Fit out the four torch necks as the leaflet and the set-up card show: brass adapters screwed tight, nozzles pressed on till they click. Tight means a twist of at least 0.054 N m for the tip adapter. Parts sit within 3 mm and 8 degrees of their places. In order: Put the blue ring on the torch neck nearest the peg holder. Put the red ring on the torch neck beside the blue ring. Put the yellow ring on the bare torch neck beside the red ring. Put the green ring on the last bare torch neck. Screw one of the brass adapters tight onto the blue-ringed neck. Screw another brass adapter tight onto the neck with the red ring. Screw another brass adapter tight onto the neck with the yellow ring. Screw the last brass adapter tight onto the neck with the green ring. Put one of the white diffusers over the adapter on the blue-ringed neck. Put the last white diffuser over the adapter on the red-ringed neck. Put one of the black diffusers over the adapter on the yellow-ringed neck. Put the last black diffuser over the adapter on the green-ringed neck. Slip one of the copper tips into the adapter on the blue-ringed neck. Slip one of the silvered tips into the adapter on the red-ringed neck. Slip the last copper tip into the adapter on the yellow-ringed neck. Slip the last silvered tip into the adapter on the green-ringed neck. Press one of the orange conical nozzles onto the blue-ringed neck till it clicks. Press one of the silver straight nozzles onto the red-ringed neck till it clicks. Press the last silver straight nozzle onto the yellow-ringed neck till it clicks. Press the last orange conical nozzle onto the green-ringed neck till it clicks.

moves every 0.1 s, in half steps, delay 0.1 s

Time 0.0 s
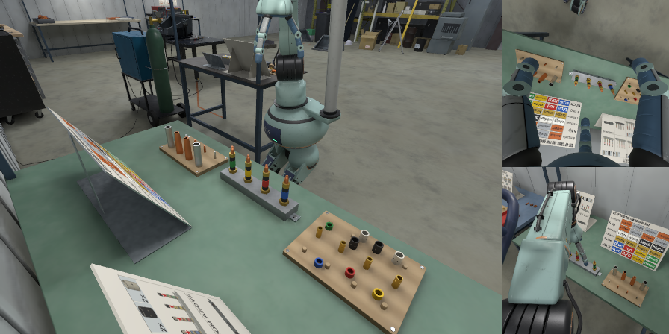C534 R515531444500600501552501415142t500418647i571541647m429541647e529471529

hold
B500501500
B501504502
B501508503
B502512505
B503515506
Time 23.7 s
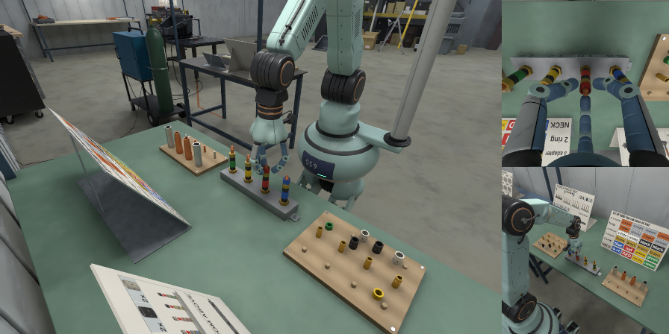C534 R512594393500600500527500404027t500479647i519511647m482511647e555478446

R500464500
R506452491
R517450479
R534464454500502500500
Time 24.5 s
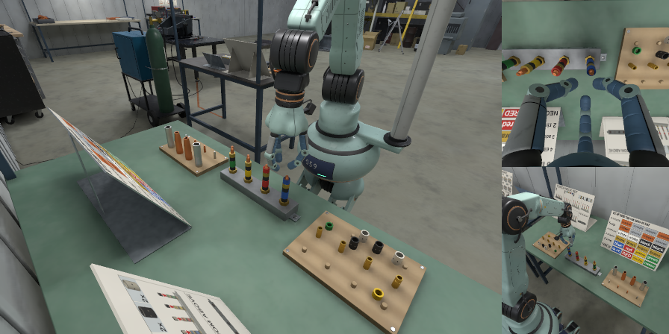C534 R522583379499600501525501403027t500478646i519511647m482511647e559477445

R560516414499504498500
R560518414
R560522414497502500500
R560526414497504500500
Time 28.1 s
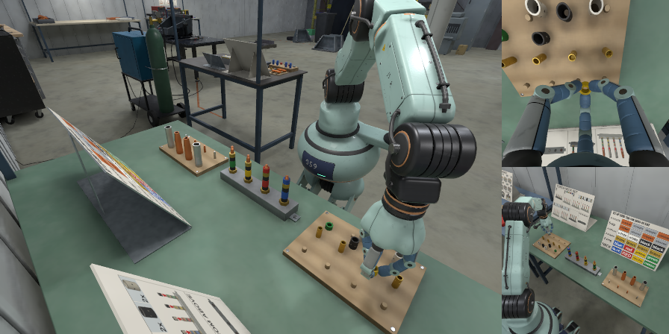C534 R559602326500600499518499402013t500486646i512507646m488507646e566505404

R440458578503498500500
R440462581503496500500
R438464582
R440466581503498500500
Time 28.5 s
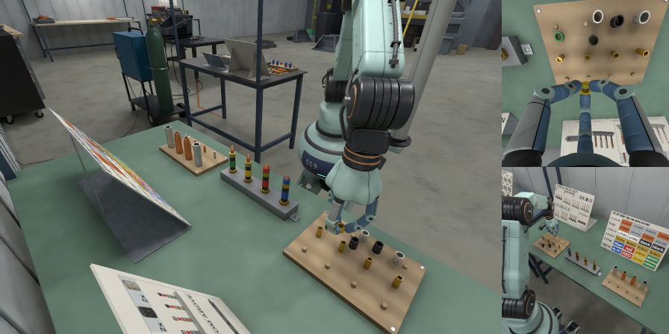C534 R545593343500600499520499402013t500485646i512507646m488507646e561491418

R438470582503496500500
R436472584
R436474586
R436474586501498502500
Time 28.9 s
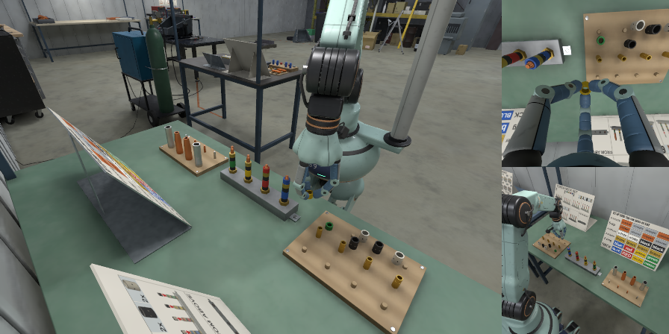C534 R532586362500600499522499402013t500485646i512507646m488507646e559483432

R436476586501496502500
R436480586503496500500
R433482586
R433486586503498500500
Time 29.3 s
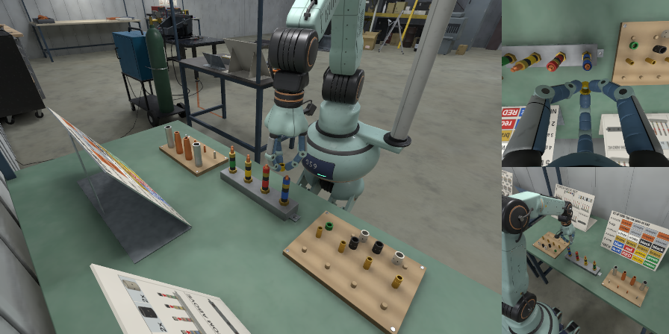C534 R518581381500600499524499403013t500485646i512507646m488507646e558477444

R433492586501498502500
R436498584501498502500
R443510576503496500500
R455524561
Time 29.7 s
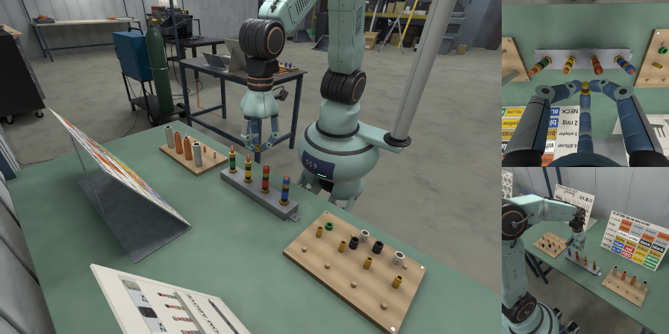C534 R504580399500600499526499403013t500485646i512507646m488507646e558474452

R472530534i486490491m516492491
R489528512501500502500
R498518501
hold
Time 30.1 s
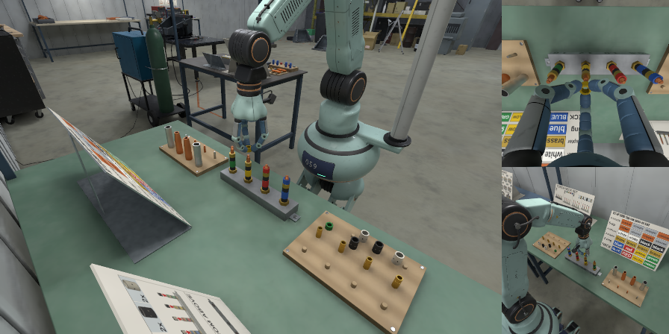C534 R499586406500600500527500404013t500485646i513507646m488507646e555475453

hold
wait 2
R499504498
R500506497
R500508497
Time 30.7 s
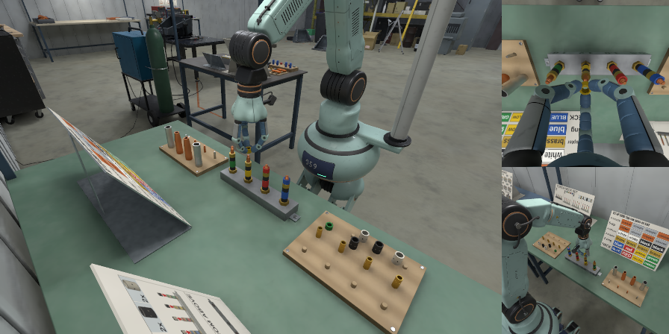C534 R499586406500600500527500404013t500485646i513507646m488507646e555476452

R500510500
R500510500
R500510500
R500510500
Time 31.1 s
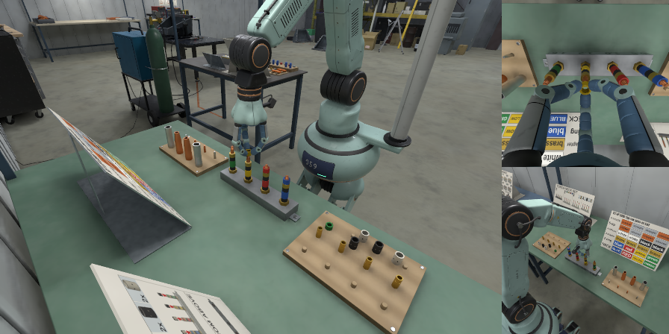C534 R499588405500600500527500404013t500485646i513507646m488507646e554476451

R500510500
R500510500
R500510500
R500510500
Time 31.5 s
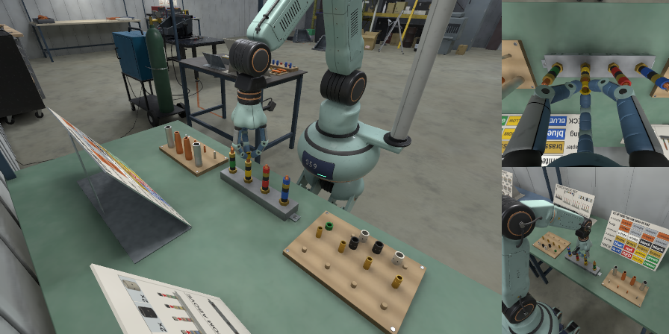C534 R499591405500600500527500404013t500485646i513507646m488507646e553477450

R500508500
R500510500
R500510500
R500510500
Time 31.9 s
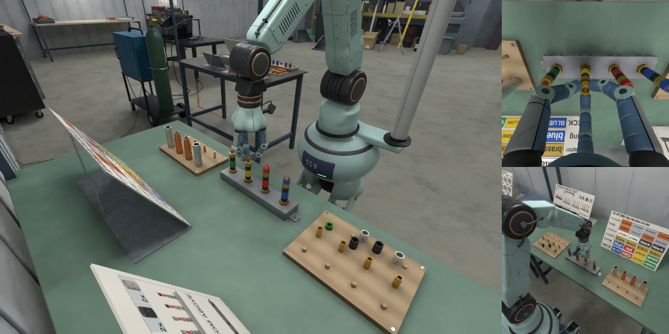C534 R499593405500600500527500404013t500485646i513507646m488507646e552477450

R500510500
R500506500
R500500500i485492491m515491491
hold
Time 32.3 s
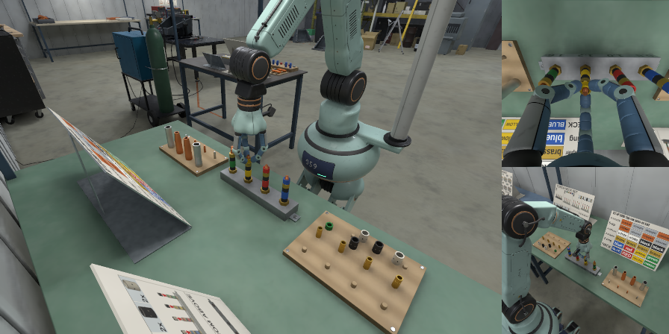C534 R499594405500600500527500404012t500486646i513507646m488507646e551478449

hold
hold
hold
hold
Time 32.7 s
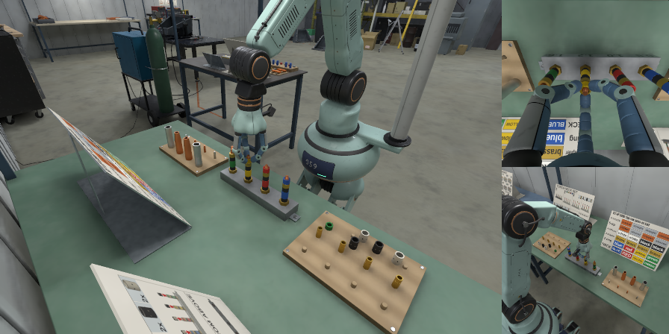C534 R499594405500600500527500404013t500485646i513507646m488507646e551478449

Ri486492492m514492492
Rt500506497i493496496m507496496
R500500500t500499500i501500500m499500500
Rt500497500i502501500m498501500
Rt500496500i504502500m497502500
Rt500496500m497502500
Rm497502500
Rt500498500i502501500m497502500
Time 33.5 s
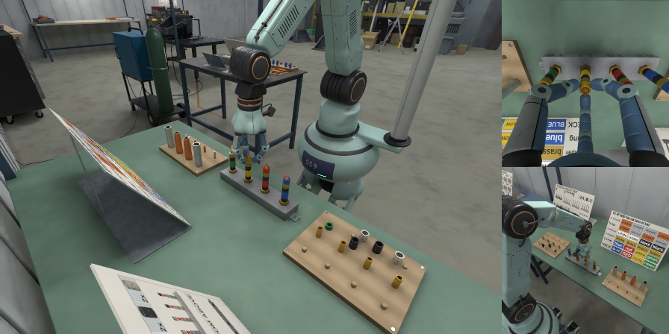C534 R499594405500600500527500404021t500481646i516509646m484509646e551477449

Ri502501500
Rt500499500m498501500
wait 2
R500476500
R503452498
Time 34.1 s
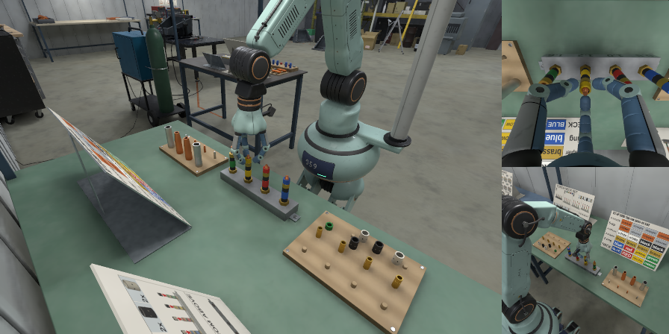C534 R499594405500600500527500404026t500479646i519510646m482511646e551477449

R519444485500496500500
R537446469500492500500
R560462450500488500500
R578478433499486498500
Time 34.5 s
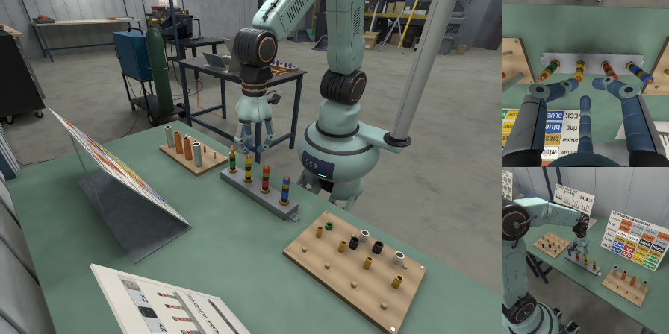C534 R503583402500600500530500405026t500479646i519510646m481511646e557475453

R586494428499486498500
R588506426499486498500
R586516428499486498500
R586522428499486498500
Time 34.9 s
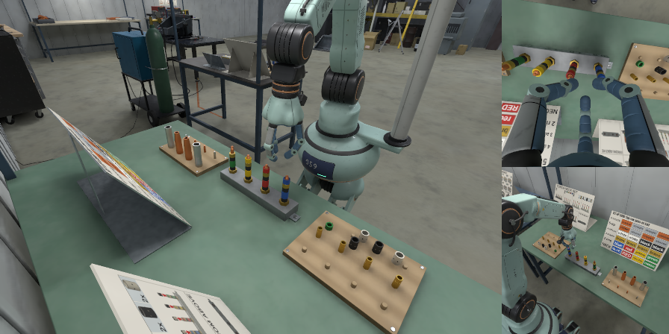C534 R521581387499600500540500408026t500479646i519510646m481511646e561474451

R584534432499486498500
R581544434499486498500
R574558438499486498500
R565570447499486498500
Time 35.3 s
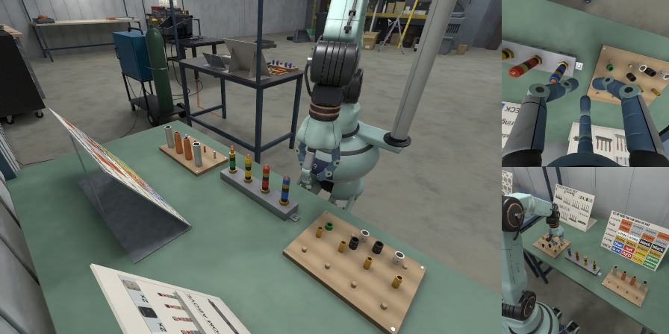C534 R540588372499600500549501413026t500479646i519510646m481511646e562477441

R546580461499488498500
R529582475499490498500
R514562488499494498500
R503540498
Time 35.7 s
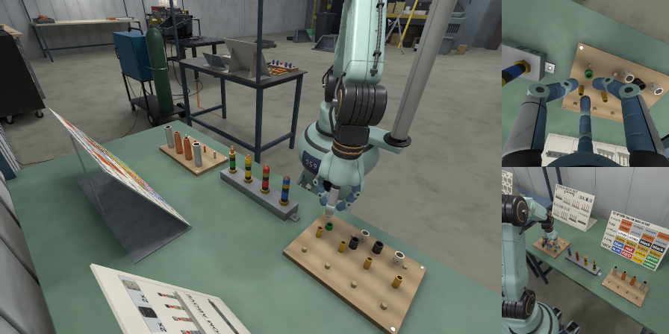C534 R550604363500600501557501418026t500479646i519510646m481511646e562484427

R501520502497498500500
R501508502
R500502500500500500500
hold
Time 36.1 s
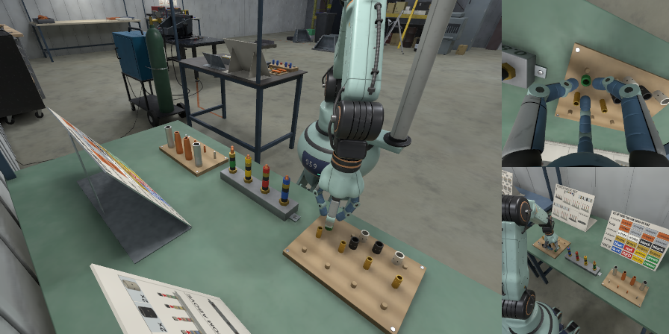C534 R551610363500600500559500419026t500479646i519510646m481511646e562486424

hold
hold
R500512500
R500522500
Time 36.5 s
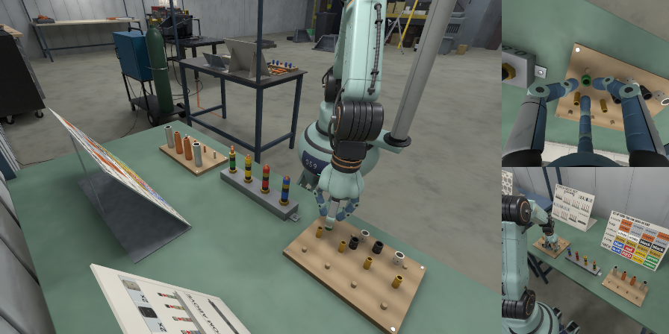C534 R551610363500600500558500419026t500479646i519510646m481511646e562487424

R500526500
R500524500t500504500i496498500m504498500
R500516500
Rt500504500m504498500
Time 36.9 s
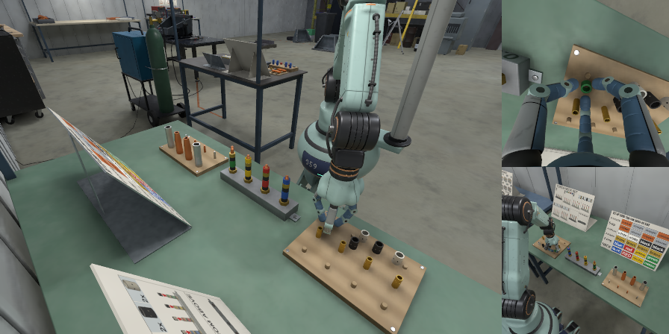C534 R551615363500600500558500419023t500481646i517510646m483510647e561489421

R500502500t500504500i496498500m504498500
Rt500504500i496498500m504498500
Rt500504500i496498500m504498500
Rt500502499i497498498m503498498
R502496499t500506496i491495494m509494494
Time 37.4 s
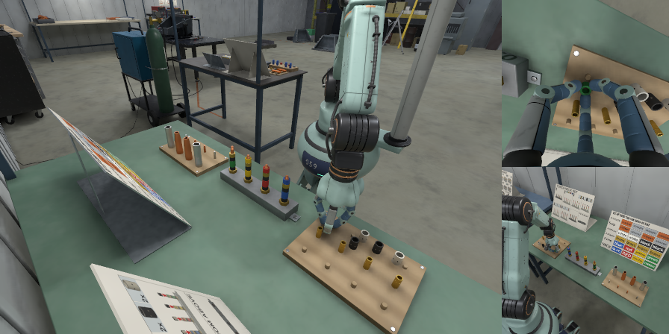C534 R551616363500600500558500419015t500485647i514508647m486508647e561489421

R502478499t500511494i485492491m515491491
R498456501t500512494i485491491m516491491
R493432507500504500500m515492491
R485416513500508500500
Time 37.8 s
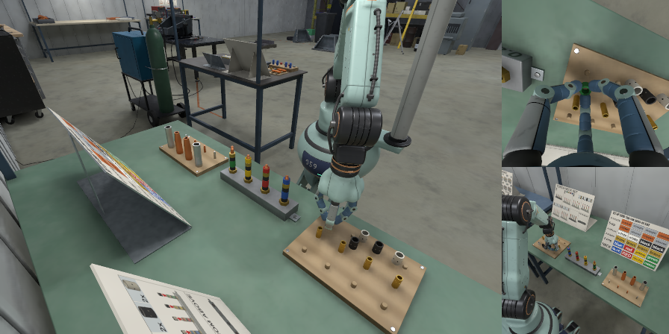C534 R551611363500600500558500419013t500486646i513507646m488507646e561487424

R468416527500510500500i485492492
R453422540502510499500
R441436551502510499500
R432446557500510500500
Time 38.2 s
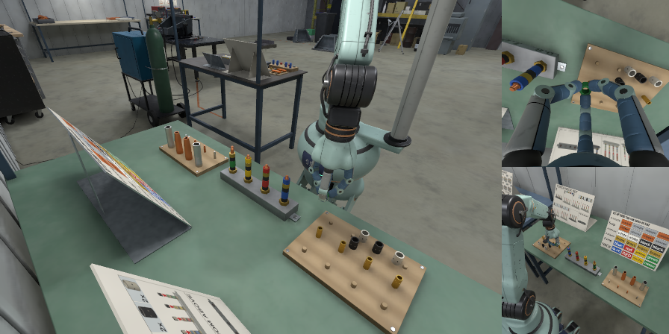C534 R544593369500600500553499415013t500486646i513507646m488507646e562479437

R428456560501510502500
R426464562503510500500
R422470567503510500500
R419476569501510502500
